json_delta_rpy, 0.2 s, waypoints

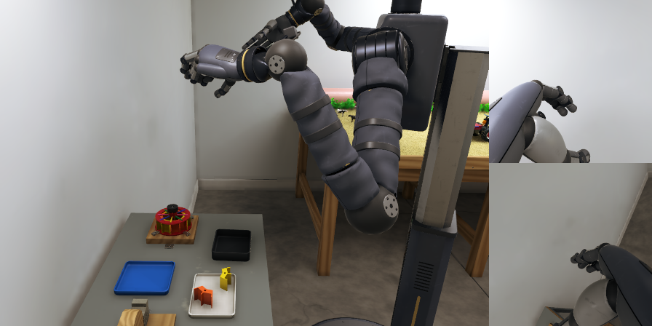R 501 -79 1359, 44 77 -47, 68 -62 -38, 96, tips 15 -12 123, 21 106 124, 4 106 125, -13 107 122, -28 104 102. L 401 398 1316, 62 -39 -68, -78 -25 -57, 55, tips 15 -11 124, 24 -79 125, 6 -83 125, -10 -40 66, -22 -39 59. Camera -30 1127 1468, 39 -84 -37, -91 -42 2

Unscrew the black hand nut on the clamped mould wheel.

{"right": {"position": {"x": 0.1, "y": 0.5, "z": 0.0}}, "left": {"position": {"x": 31.1, "y": -17.3, "z": -54.2}, "rotation": {"roll": 13.8, "pitch": 0.9, "yaw": -12.0}, "grip": 0.52, "thumb": {"thumb_x": 0.0, "thumb_y": -3.4, "thumb_z": 0.0}, "index": {"index_x": 0.0, "index_y": 2.4, "index_z": 0.1}, "middle": {"middle_x": 0.0, "middle_y": 4.2, "middle_z": 0.0}, "ring": {"ring_x": -0.2, "ring_y": -0.7, "ring_z": -0.6}, "little": {"little_x": 0.5, "little_y": 0.2, "little_z": 0.6}}}
